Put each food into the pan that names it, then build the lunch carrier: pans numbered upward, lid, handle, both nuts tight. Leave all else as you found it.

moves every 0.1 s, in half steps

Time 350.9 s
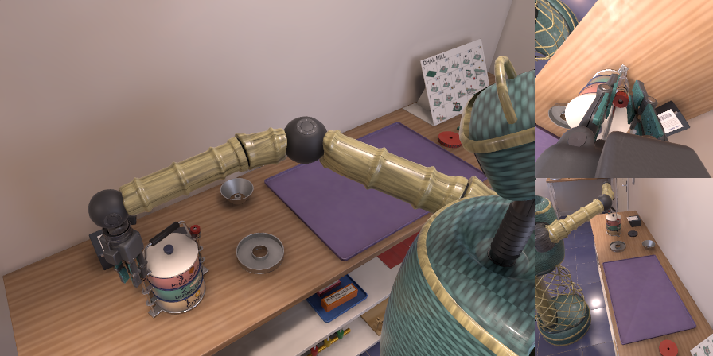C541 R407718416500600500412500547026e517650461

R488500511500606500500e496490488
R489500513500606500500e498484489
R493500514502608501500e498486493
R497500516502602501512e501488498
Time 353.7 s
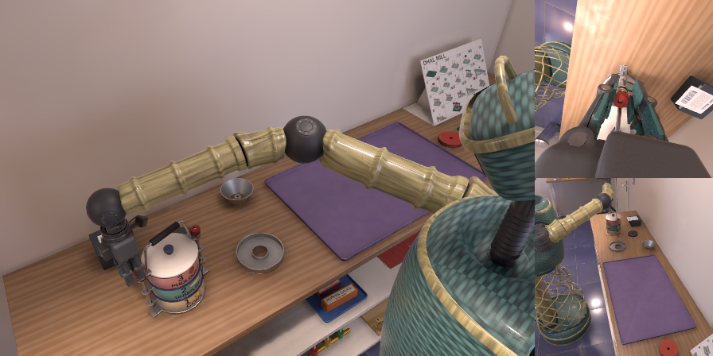C541 R405718418500600500444500583025e517648459

R493502514501606498500e500484489
R497500514501590498500e498488493
R497500508502548501500e499494497
R499500502502514501500
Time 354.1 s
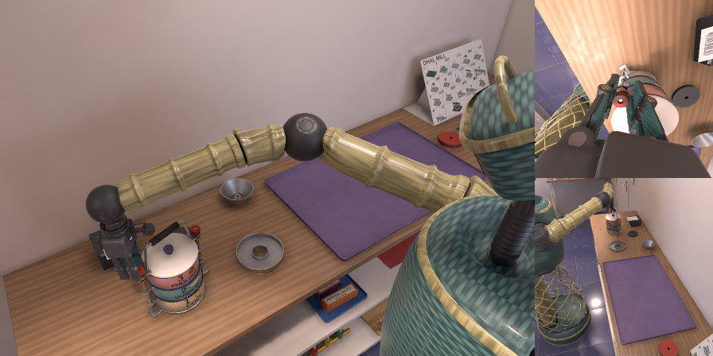C541 R404719420500600500502500600025e517646458

hold
hold
R500500500500500500512
hold
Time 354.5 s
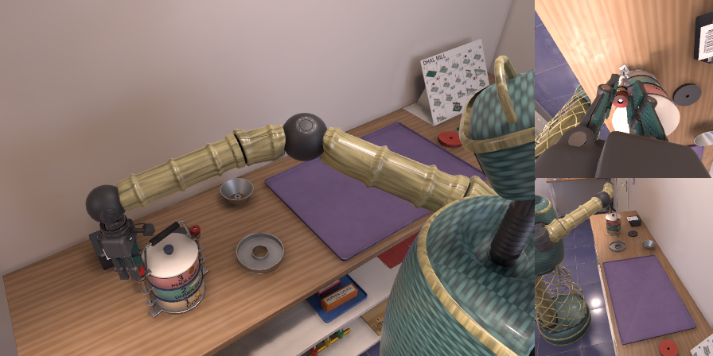C541 R404719420500600500503500600028e517646458

hold
R500500500
R499500497500482500500e498520506
R501500492500442500500e495546513
